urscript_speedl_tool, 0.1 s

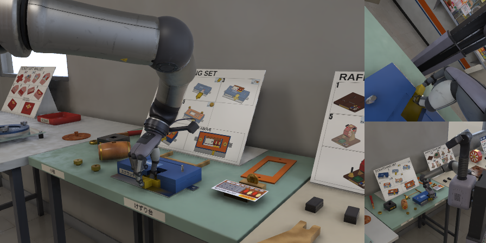R -92 294 724, 0 100 0, -64 -1 -77, 11, tips 13 23 104, 13 56 105, 5 38 53, -8 36 46. Base. Camera 315, 0 20 98, 100 2 0

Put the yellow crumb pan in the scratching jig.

speedl(in_tool([-0.003, -0.005, 0.000, 0.00, 0.00, 0.00]), a=5)
rq_move(255)
set_thumb([0.000, 0.000, 0.000])
set_index([0.000, 0.000, 0.000])
set_middle([0.000, 0.000, 0.000])
set_ring([0.000, 0.000, 0.000])
set_base([0.000, 0.000, 0.00])
